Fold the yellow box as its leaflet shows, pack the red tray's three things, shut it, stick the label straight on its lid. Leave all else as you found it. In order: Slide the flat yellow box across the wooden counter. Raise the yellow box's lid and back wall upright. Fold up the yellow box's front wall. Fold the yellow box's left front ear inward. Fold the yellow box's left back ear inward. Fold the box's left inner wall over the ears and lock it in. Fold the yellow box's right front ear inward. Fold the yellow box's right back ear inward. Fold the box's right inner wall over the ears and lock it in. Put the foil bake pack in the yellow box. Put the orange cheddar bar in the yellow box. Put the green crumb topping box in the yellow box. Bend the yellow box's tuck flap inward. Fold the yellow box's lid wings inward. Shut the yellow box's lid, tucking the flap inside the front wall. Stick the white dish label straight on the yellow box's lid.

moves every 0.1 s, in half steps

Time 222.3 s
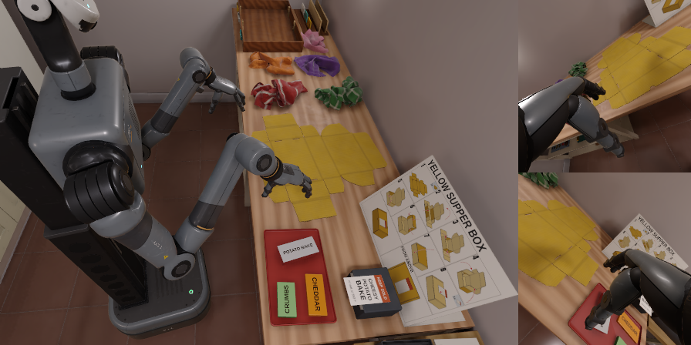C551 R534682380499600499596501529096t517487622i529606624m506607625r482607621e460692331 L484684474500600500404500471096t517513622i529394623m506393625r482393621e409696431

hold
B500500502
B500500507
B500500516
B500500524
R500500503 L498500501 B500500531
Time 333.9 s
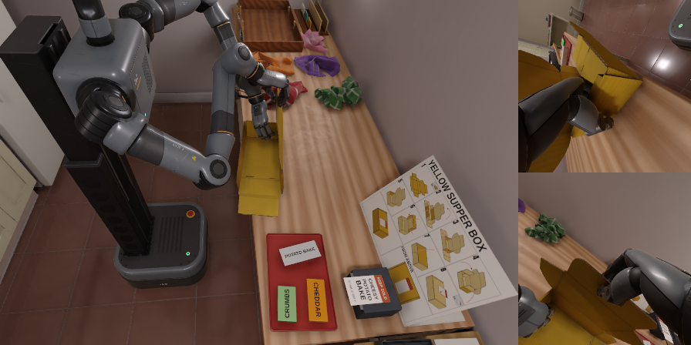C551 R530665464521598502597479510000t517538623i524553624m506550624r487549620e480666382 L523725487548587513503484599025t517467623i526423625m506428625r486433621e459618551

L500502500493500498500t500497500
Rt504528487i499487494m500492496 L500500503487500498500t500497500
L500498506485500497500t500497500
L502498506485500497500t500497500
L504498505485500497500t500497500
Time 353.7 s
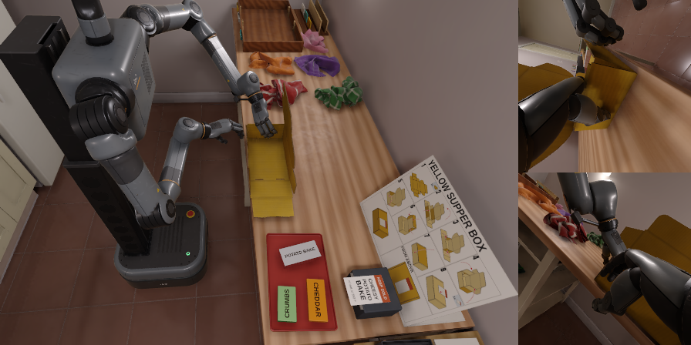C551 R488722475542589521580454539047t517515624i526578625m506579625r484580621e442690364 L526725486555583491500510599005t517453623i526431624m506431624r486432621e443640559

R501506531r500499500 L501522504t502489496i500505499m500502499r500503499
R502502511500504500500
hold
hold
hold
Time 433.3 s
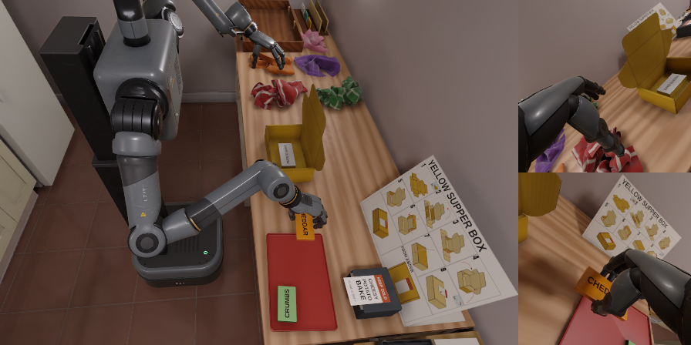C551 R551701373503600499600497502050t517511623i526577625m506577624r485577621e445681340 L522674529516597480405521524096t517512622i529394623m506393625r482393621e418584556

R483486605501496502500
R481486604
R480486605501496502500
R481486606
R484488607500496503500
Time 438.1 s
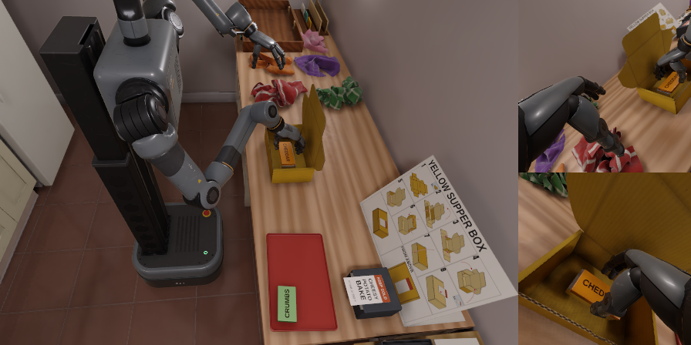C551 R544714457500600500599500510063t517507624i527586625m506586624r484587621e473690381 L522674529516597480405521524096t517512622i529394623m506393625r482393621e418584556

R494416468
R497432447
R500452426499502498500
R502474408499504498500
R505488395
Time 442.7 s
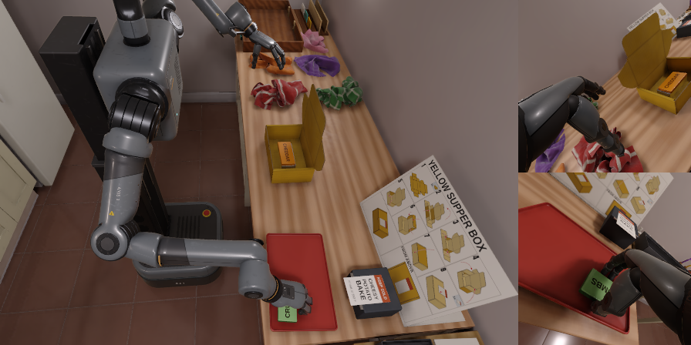C551 R539727316500600500600500496055t517511624i527582625m506582625r484583621e427675335 L522674529516597480405521524096t517512622i529394623m506393625r482393621e418584556

Rt500504500i500495500m500495500r500495500
Rt500504500i500495500m500495500r500495500
Rt500499500i500499500m500499500r500494500
Rt500504500i500499500
Rt501509500i500497500r500499500
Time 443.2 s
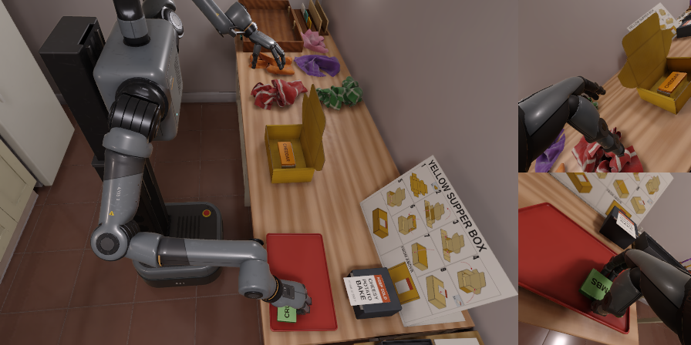C551 R538727316500600500600500496052t517511624i526579625m506579625r485577621e427675335 L522674529516597480405521524096t517512622i529394623m506393625r482393621e418584556

Rt501512499i500495499m500498499r500498499
Rt500511499
Rt500511498i499493499m500496499
Rt500511499
hold
Rm500497500
R500496503
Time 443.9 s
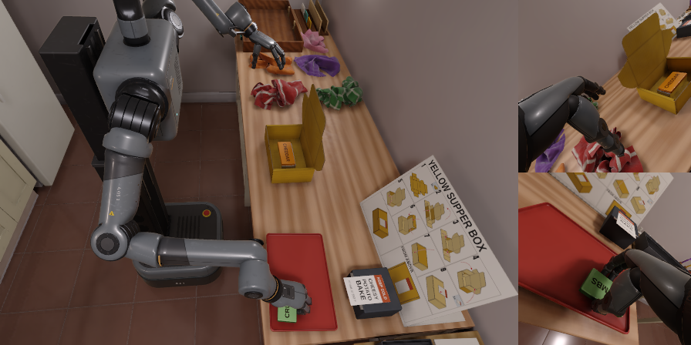C551 R538727316500600500600500496049t517513624i526578624m506578624r485578621e427675335 L522674529516597480405521524096t517512622i529394623m506393625r482393621e418584556

R501476507
R500454516
R502440536
R503438558500498500500
R505438575
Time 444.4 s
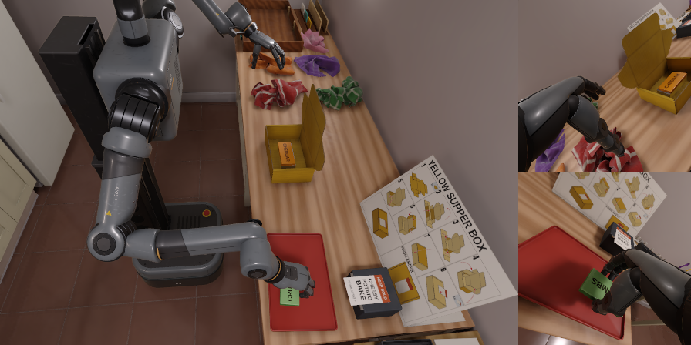C551 R539714326501600500600499497049t517513624i526578624m506578624r485578621e426673334 L522674529516597480405521524096t517512622i529394623m506393625r482393621e418584556

R507442584500498500500
R508452591500496500500
R507464597
R506476601501496502500
R505484604
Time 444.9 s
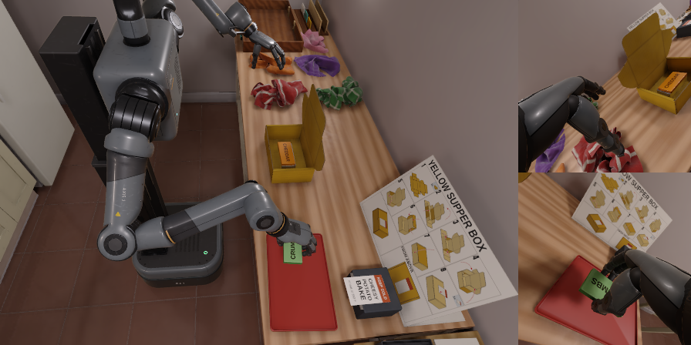C551 R541704349500600500600500500049t517513624i526578624m506578624r485578621e430676336 L522674529516597480405521524096t517512622i529394623m506393625r482393621e418584556

R505486607500496500500
R505486607500496500500
R506486608
R507486605503496500500
R507486605
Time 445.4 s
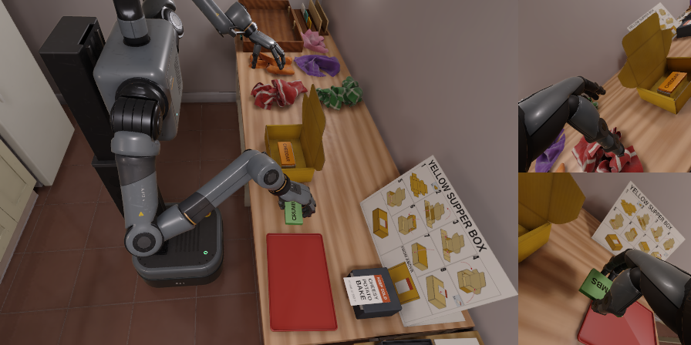C551 R543700381500600500600500503049t517513624i526578624m506578624r485578621e442681341 L522674529516597480405521524096t517512622i529394623m506393625r482393621e418584556

R505486604500496500500
R505486607500496500500
R504488608
R501492608501496502500
R500494606
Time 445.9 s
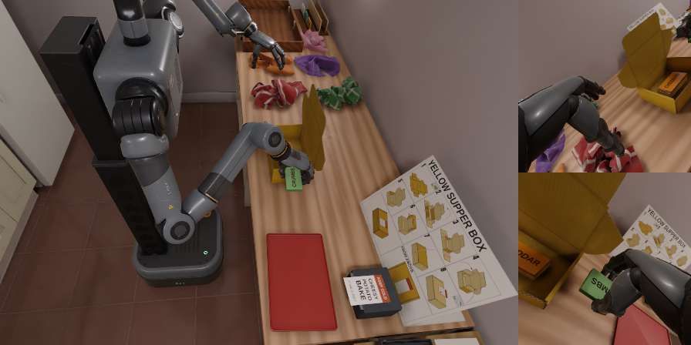C551 R544697410500600500600500506049t517513624i526578624m506578624r485578621e458686352 L522674529516597480405521524096t517512622i529394623m506393625r482393621e418584556

R497498606502496499500
R494502606502496499500e549506553
R494504606500496500500
R494504606500496500500
R494506603
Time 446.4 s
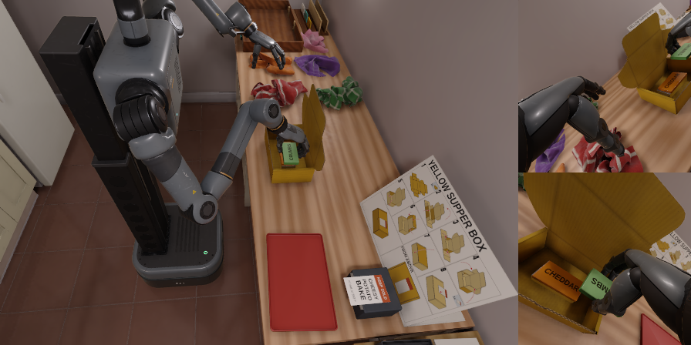C551 R543698439500600500600500509049t517513624i526578624m506578624r485578621e472688368 L522674529516597480405521524096t517512622i529394623m506393625r482393621e418584556

R495512597503496500500
R499528581
R501542560500498500500
R504552539
R507554523
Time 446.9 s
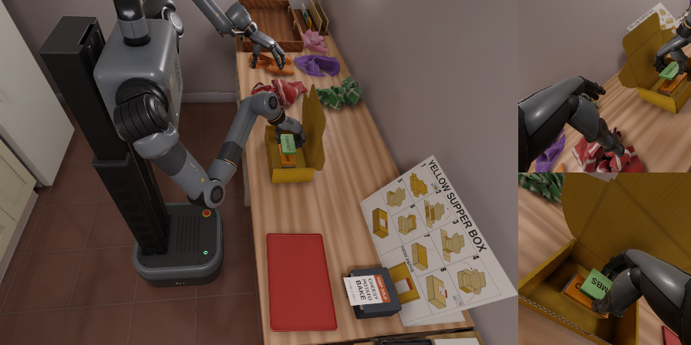C551 R544708457500600500599500510049t517513624i526578624m506578624r485578621e476688381 L522674529516597480405521524096t517512622i529394623m506393625r482393621e418584556

R505548512
R502536506e498500494
R501528502
R499524498
R500514497
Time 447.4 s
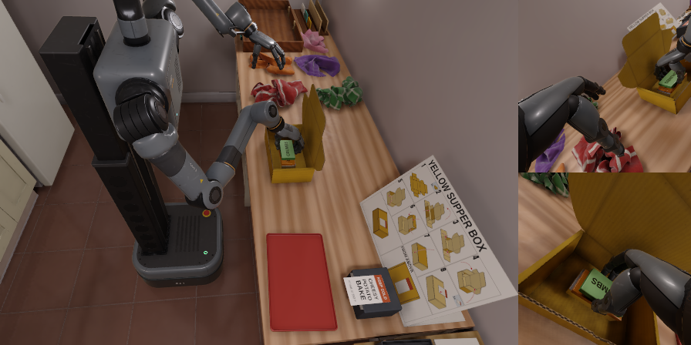C551 R544717458500600500599500510049t517513624i526578624m506578624r485578621e474689380 L522674529516597480405521524096t517512622i529394623m506393625r482393621e418584556

hold
R500500500
hold
Rt500508499i500496500m500498500r500499500
Rt500503500i500499500m500499500
Rt500499500i500501500m500501500r500501500
Rt500499500i500501500m500501500r500501500
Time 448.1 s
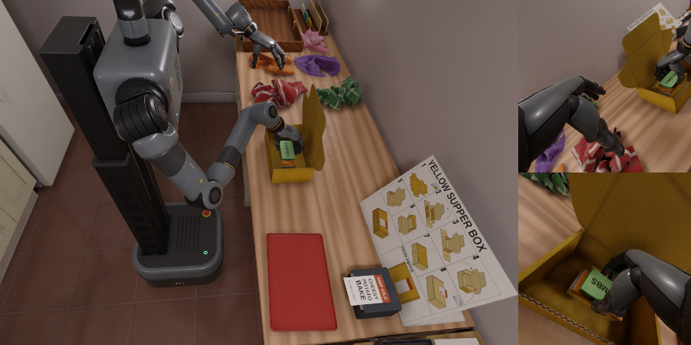C551 R544717458500600500599500510051t517512624i526579625m506579625r485578621e474689380 L522674529516597480405521524096t517512622i529394623m506393625r482393621e418584556

Rt500498500i500502500m500502500r500502500
Rt500498500i500502500m500503500r500503500
Rt500495500i501505500m500506500r499507500
Rt500497500
Ri500504500
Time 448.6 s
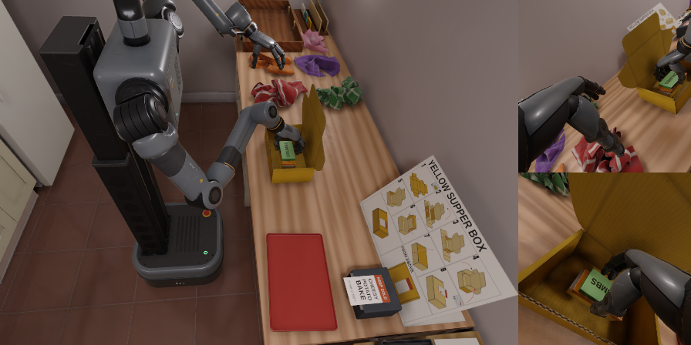C551 R544717458500600500599500510059t517508624i527583625m506584625r484583621e474689380 L522674529516597480405521524096t517512622i529394623m506393625r482393621e418584556

hold
Rm500501500
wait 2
R499456498 L515526503506512492500t500495501i499510501m500506500r501506500
R496414495502496499500 L530554504510524484500t500490501i498516501m500511500r501511500
R492402494503488495500 L535566504511528480500t500487501i499515501m500512500r501512500
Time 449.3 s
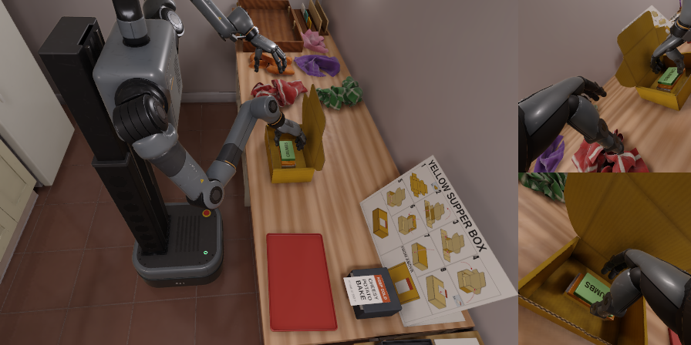C551 R544711457500600501599500511062t517507624i527586625m506586625r484586621e476688381 L524678529519596482408524531096t517510623i528400624m506396625r482396621e420592561

R485410489505482493500 L535564504513528481500t499486500i499512500m500512500r501512500
R479412479506474492500e508492467 L534560500514530483500t499487500i499513500m500512500r501512500
R476414473509470489500e506490458 L531560499516528481500t500486500i499512500m500512500r501512500
R475416474508470488500 L536556498514526480500t500486500i499512500m500512500r501512500
R478418477506474489500 L540548497514524483500t500488500i500505500m500512500r501512500
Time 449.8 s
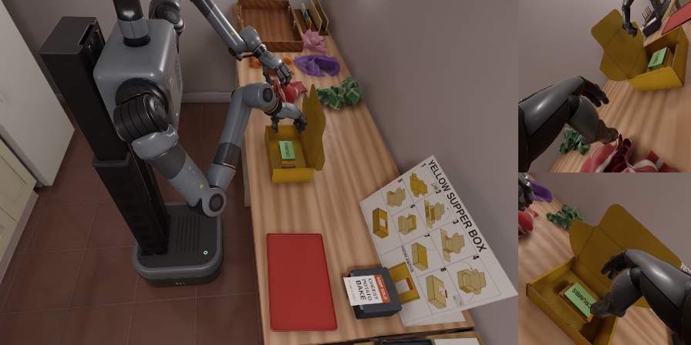C551 R539684452509599509593489534062t517507624i527586625m506586625r484586621e477686372 L535696529534593486428535560051t517487623i526423625m506417625r484417621e434605567

R488420484499486493500 L552528489515516490500t500497500i500504500m500510500r501506500
R498428489492498494500 L560502477516504497500t500498500i500502500m500505500r500505500
R503448495492504497500 L551490477513498499500t500498500m500503500r500503500
R505472496493508498500 L527488482508498501500t500496500i500503500m500501500e501528504
R502480499494508500500 L515488484506498500500t500499500i500501500e490536506
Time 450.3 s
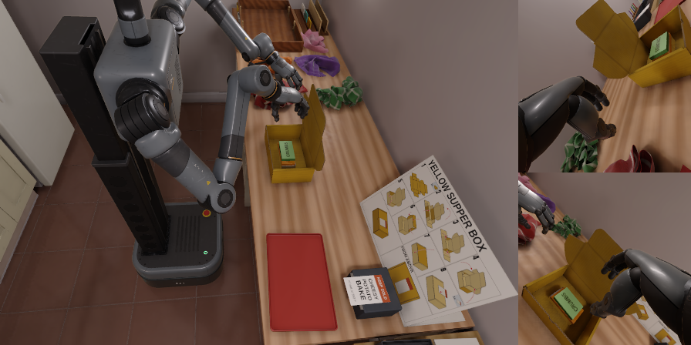C551 R538668449514599505591485538062t517507624i527586625m506586625r484586621e485682374 L548699525537593494434531568037t517480623i526427625m506426625r485426621e443613568

R501482502493506501500 L514488488504498502500t500498500i500502500m500501500e493542504
R504482502493506501500 L519488491504496502500t500500501i500499500
R506484500494508500500 L522488489504496502500t500499500
R506484498494508500500 L524486487506496500500t500501500
R506482498494506500500 L521486487506496500500t500500499
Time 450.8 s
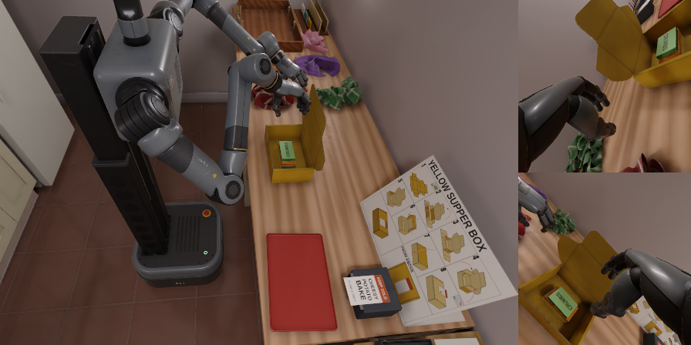C551 R539663450514599499593487533062t517507624i527586625m506586625r484586621e490678379 L552696522536593499432527568035t517479624i526428625m506427625r485426621e443623569

R507474499493510498500 L527484482505496503500
R508460503487514498500e567432492 L536476474505492506500
R511454506485516497500e609356440 L542474469507490508500
R527456503492518494500e594344434 L536476471501486510500t500500501
R541464504499518490500e550396472 L523474475492482515500
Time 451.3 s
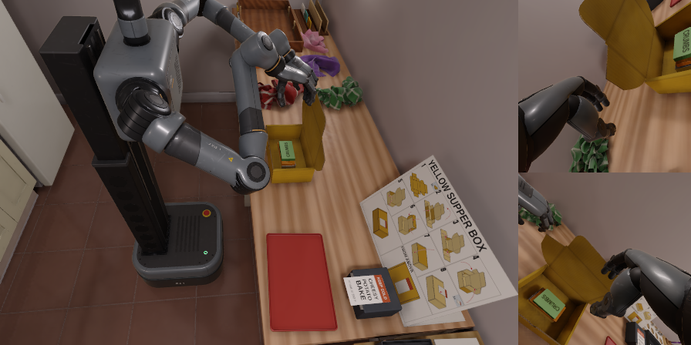C551 R543653450516598486597487521062t517507624i527586625m506586625r484586621e509654372 L561690516529595506424519563036t517479623i526427625m506427625r485426621e451630567

R550480518510510484500e518460493 L509474479484480519500
R560494530520504477500e501494492 L501476483480480520500
R567506532526502475500e494510490 L500482484477480520500
R569508530526502475500e492514491 L501482483479478521500
R547508520517500483500 L501480483479478521500
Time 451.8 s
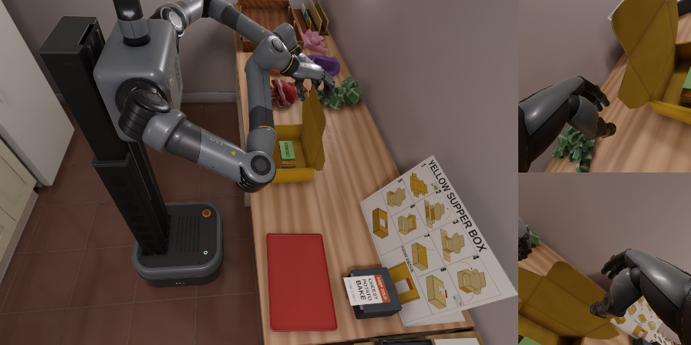C551 R560651457534594501593466511062t517507624i527586625m506586625r484586621e510649371 L561685510510599493411512543036t517479624i526427625m506427625r485426621e456630566

R518504508509500492500 L501480483479478521500
R501502502503500497500 L498482483479478521500
L497480484479480521500
L498480486479480521500
L500482484479478521500
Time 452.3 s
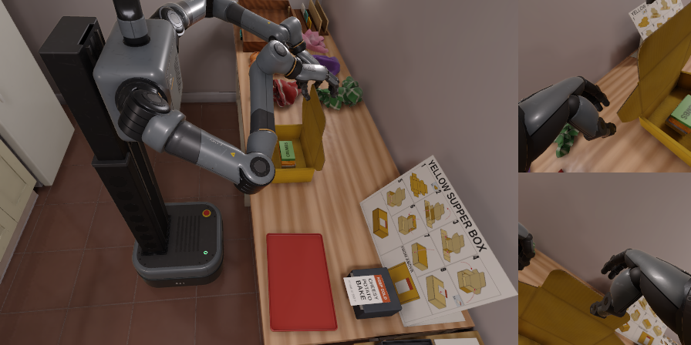C551 R563652458538593504592462510062t517507624i527586625m506586625r484586621e510650370 L561679505493596474403499523036t517479624i526427625m506427625r485426621e460629565

R500500500 L501484483479478521500
L500482484480478520500
L498482486480478520500
L498484486479480521500
L499488490485486513500
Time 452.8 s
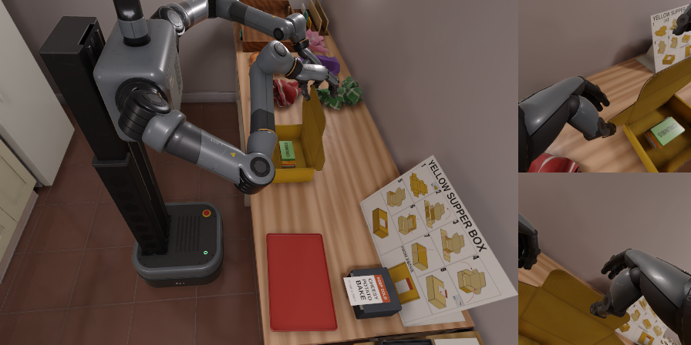C551 R563652458538593504592462510062t517507624i527586625m506586625r484586621e510650370 L560675500482587453402481504036t517479624i526427625m506427625r485426621e463630563

hold
hold
hold
R500516500t500505500i500495500m500496500r500495500 L501514492t500495500i500505500m500504500r500505500
R500530500t500510500i499490500m500490500r501490500 L503530485t500493499i500503500m500502500
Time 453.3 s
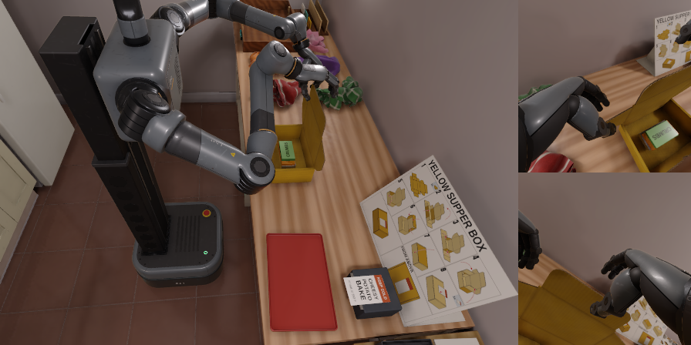C551 R563653458538593504592462510061t517508624i527585625m506586625r484585621e509651370 L560675499481585451402480502034t517479624i526428625m506428625r485427621e463630563

R502536499t500512500i499488500m500488500r501488500 L504536480t500497500r500502500
R502536499t500511500i499489500m500488500r501489500 L503534482500500503500t500495499i500502500m500501500r500502500
R500538500t500509500i500495500m500495500r500495500 L503532482t501490497i499506498m500504499
R500534500t500502500i500496500m500496500r500496500 L501530483t500499500i500502500m500501500
R500520500t500503500m500498500 L501520489t500503500m500501500
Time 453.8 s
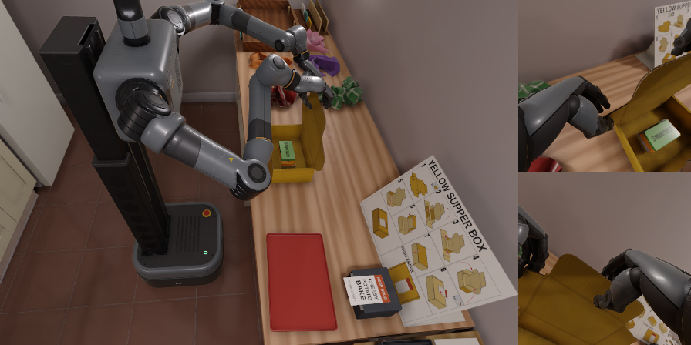C551 R563663458537593504592462510033t517522624i526572625m506572625r485572621e507655369 L561684494480585451402478502019t517468622i525434624m506432624r486432621e466635561

Rt500502499i500497499 Lt499506502
Rt500502500i500499500 L500500500i500499500
hold
Rt500501500i500499500m500497500r500497500 Lt500497500i500503500m500502500r500503500
Rt500505500i500496500m500495500r500495500 Lt500493499i500504500m500505500r500505500
Ri500496500m500495500 Li500504500r500505500
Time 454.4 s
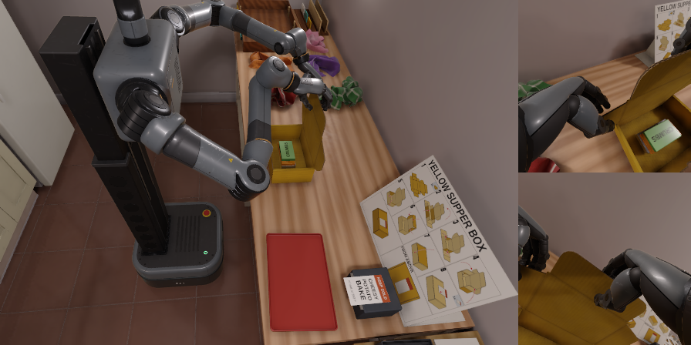C551 R563664458537593504592462510027t517525623i525568624m506568625r486568621e507656369 L561685494480585451402479502022t517472624i525435625m506434624r486434621e466636561

Ri500496500m500495500r500495500 Lt500495500i500505500m500505500r500505500
Rt500504500i500496500m500495500r500495500 Lt500497500i500505500m500505500r500505500
Rt500504500i500496500m500495500r500495500 Lt500497500i500505500m500505500r500505500
Rt500504500i500496500m500495500r500495500 Lt500496500i500505500m500505500r500505500
Rt500504500i500496500m500495500r500495500 Lt500496500i500505500m500505500r500505500
